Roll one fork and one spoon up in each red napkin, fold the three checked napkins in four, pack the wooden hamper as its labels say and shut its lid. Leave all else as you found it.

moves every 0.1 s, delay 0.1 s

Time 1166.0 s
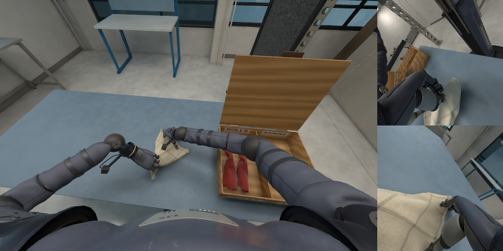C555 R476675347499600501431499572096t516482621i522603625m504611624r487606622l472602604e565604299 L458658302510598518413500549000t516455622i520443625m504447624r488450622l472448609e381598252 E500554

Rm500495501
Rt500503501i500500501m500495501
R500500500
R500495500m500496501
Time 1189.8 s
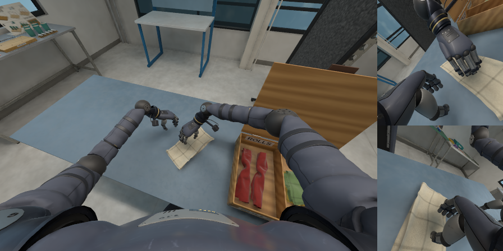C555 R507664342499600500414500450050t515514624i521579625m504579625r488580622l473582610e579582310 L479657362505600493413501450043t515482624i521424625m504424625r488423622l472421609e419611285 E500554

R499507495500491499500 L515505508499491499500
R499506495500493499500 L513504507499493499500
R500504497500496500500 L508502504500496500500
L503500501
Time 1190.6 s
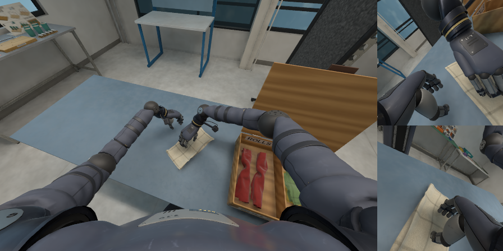C555 R507668339500600500422500438050t515514624i521579625m504579625r488580622l473582610e575583311 L486659366506599492421500438043t515482624i521424625m504424625r488423622l472421609e425612287 E500554

R501505500
R501507500499500501500 L500500500
R501507500
R500508500
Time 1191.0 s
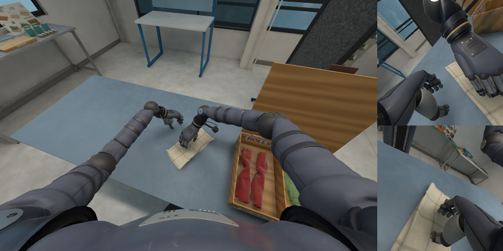C555 R507670339499600499422499438050t515514624i521579625m504579625r488580622l473582610e574585310 L486659366506599492421500438043t515482624i521424625m504424625r488423622l472421609e425612287 E500554

R500509500
R500509500499500501500
R500508500
R500508500500500500500
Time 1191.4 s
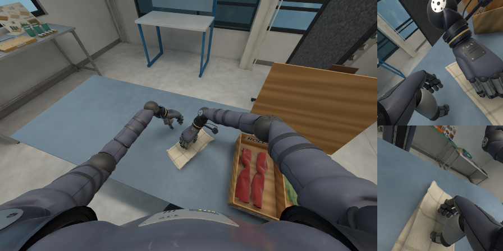C555 R507674339498600498422497438050t515514624i521579625m504579625r488580622l473582610e572587309 L486659366506599492421500438043t515482624i521424625m504424625r488423622l472421609e425612287 E500554

R500506500
R500504500
Rt499500500
hold
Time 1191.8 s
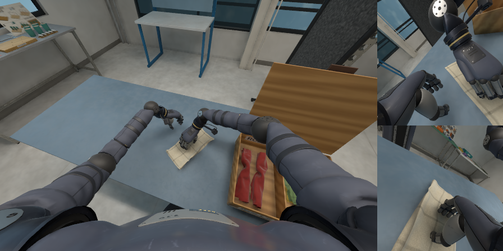C555 R507675340498600499422498438050t516514624i521579625m504579625r488580622l473582610e570589309 L486659366506599492421500438043t515482624i521424625m504424625r488423622l472421609e425612287 E500554

hold
Rt499503500i500498500m500499500r500493500l500494500
Rt500510499i500495499m500497499
Rt500516498i500492499m500495499
Rt501518497i500491499m500495499r500497500l500497500
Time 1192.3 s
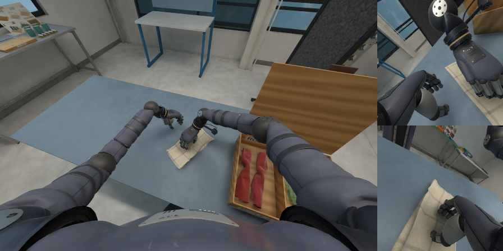C555 R507675340499600499422499438046t516516624i521577625m504578625r488575622l472577610e570588309 L486659366506599492421500438043t515482624i521424625m504424625r488423622l472421609e425612287 E500554

R500503499499500501500t501514497i500492499m500494499r500497500l500496500
Rt501509498i500493499m500494499r500495500l500495500
Rt500506499i500494499m500495500r500495500l500495500
Rt500504500i500495500m500496501r500495500l500496500
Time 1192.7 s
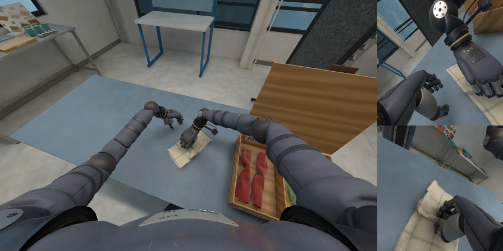C555 R507676340498600498422497438017t517536621i521566624m504570624r488569622l472571610e570589309 L486659366506599492421500438043t515482624i521424625m504424625r488423622l472421609e425612287 E500554

Rt500504500i500496500m500496501r500496500l500496500
R501501500500500500500t500504500i500496500m500496500r500496500l500496500
R502501500499500501500t500505499i500496499m500496500r500496500l500495500
Rt500504499i500496499m500496500r500496500l500496500
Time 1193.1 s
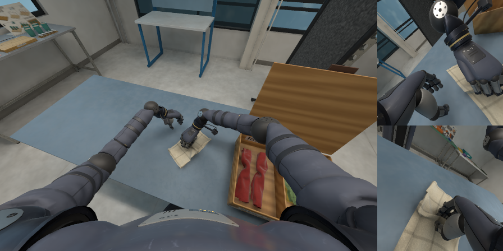C555 R507675340497600498422497438007t517540621i521560624m504564624r488564622l472566610e570589309 L486659366506599492421500438043t515482624i521424625m504424625r488423622l472421609e425612287 E500554

Rt500504499i500496500m500496500r500496500l500496500
hold
R500501500t500504499i500496499m500497500r500497500l500497500
Rt500505499i500495499m500497500r500497500
Rl500498500
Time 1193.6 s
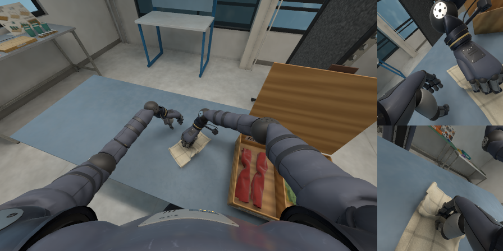C555 R507675340496600497422496438002t517542621i521558624m504560624r488560622l472561610e570589308 L486659366506599492421500438043t515482624i521424625m504424625r488423622l472421609e425612287 E500554

Rt500506498m500498500r500498499l500498500
Rt500507497i499494498m500497499r500498499l500498500
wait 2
Rt500507498r500499500l501499500
hold
Ri500493498
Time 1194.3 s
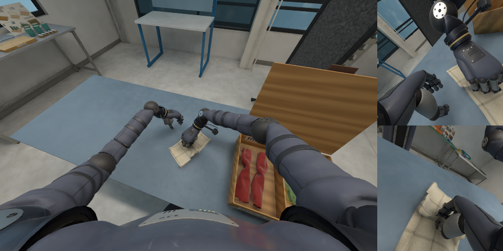C555 R507675340497600497422496438000t516542621i520558624m504558624r487556622l473557610e570589308 L486659366506599492421500438043t515482624i521424625m504424625r488423622l472421609e425612287 E500554

Rt500508497r500499500
Rm500497499
Rl500499500
Ri500492498r500499500
R500501500t501510496i500491497m500497499
R500500500t501511496r500499500
Rm500496499r500499500
R500500500t501512496i499491497
Rr500498500l500499500
R500500499i499490497
Rt501512495m501496498
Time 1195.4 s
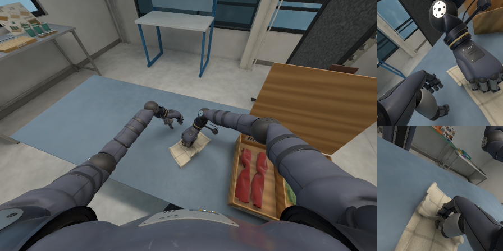C555 R507675340497600497422496438000t516543622i521558625m504557624r487554622l473556610e570589308 L486659366506599492421500438043t515482624i521424625m504424625r488423622l472421609e425612287 E500554

R500500500i500489496l500499500
Rt501513495m500495499r500499500
hold
hold
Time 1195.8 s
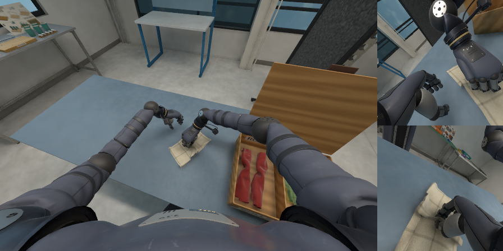C555 R507675339497600497422496438000t516543622i521557625m504556625r487553622l473554610e571589308 L486659366506599492421500438043t515482624i521424625m504424625r488423622l472421609e425612287 E500554

R500498500501500501500i499489496r500499500l500499500
R500495500502500501500t501516493i499487495m501495497
R500492500502500501500
R501491500503500501500t501517493
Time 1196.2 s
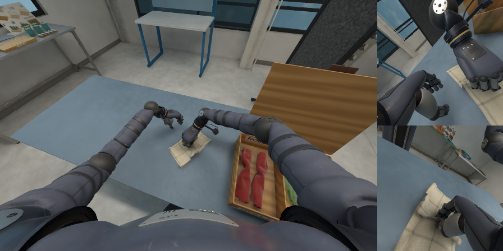C555 R507674339496600499422496438000t516543622i521557625m504556625r487552622l473553610e572589308 L486659366506599492421500438043t515482624i521424625m504424625r488423622l472421609e425612287 E500554

R501490499504500502500m500495498e513491503
R500490499504500502500
R500489499503500501500
R500489499503500501500i499486495r500499499
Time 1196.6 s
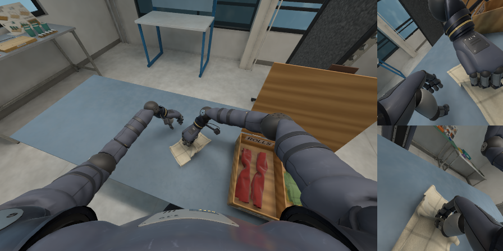C555 R507670340494600504422498438000t517543623i521558626m504556625r487552622l473553610e578585309 L486659366506599492421500438043t515482624i521424625m504424625r488423622l472421609e425612287 E500554

R500490499503500502500m500494497
R500490499503500502500l500499500
R501491499503500501500
R500493500502500501500
